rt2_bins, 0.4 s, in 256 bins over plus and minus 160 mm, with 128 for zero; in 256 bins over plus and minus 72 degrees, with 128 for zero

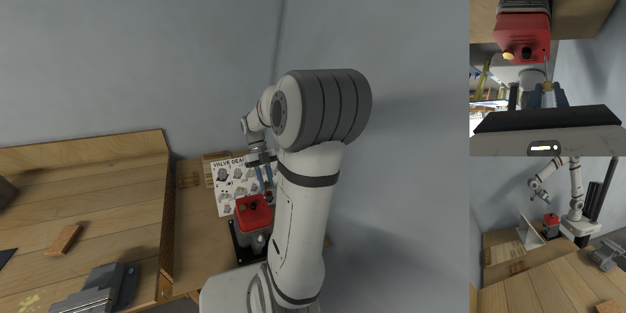R 349 -62 342, -66 -10 -74, 13 -99 2, 24. Base. Camera 6 132 785, 75 -16 -64, -21 -98 0

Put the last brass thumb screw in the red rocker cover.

0 124 128 115 128 129 129 254 128 128 128
